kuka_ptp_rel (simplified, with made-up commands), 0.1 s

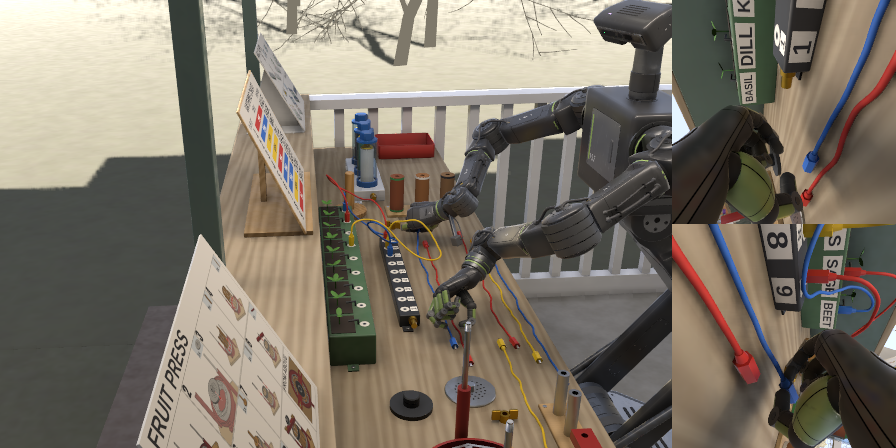R joints 59 41 -95 100 9 -98 58, 487 -313 23, -4 -74 -67, 100 -6 1, 2, tips 18 35 105, 18 59 107, 7 45 62, -10 42 56, -22 42 50. L joints 75 33 -112 100 21 -97 67, 497 264 39, 1 74 -67, -100 1 0, 12, tips 17 -28 106, 17 -66 108, 7 -44 74, -10 -40 67, -21 -39 60. Torso joints 403. Base. Camera 814 1607 886, -4 -92 -40, -100 5 -2

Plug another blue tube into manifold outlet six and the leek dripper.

R: PTP_REL {A1 0.01, A2 -0.04, A3 0.00, A4 -0.06, A5 0.02, A6 0.01, A7 -0.02}
R: GRIP(0.0)
L: PTP_REL {A1 -0.63, A2 -0.16, A3 -0.16, A4 -1.12, A5 -0.48, A6 0.89, A7 0.11}
L: GRIP(12.2)
